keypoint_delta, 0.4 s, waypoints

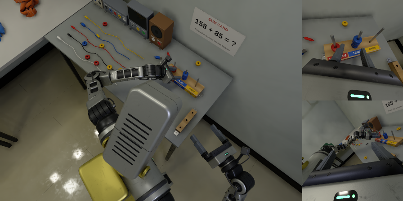R 207 772 203, -53 7 85, 78 44 45, 110. L 148 993 601, 72 62 31, 40 0 -92, 50. Base. Camera 1092, 1 92 40, 100 -1 0

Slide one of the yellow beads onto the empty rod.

R500500500 L356518507489506542462506526 B500500500
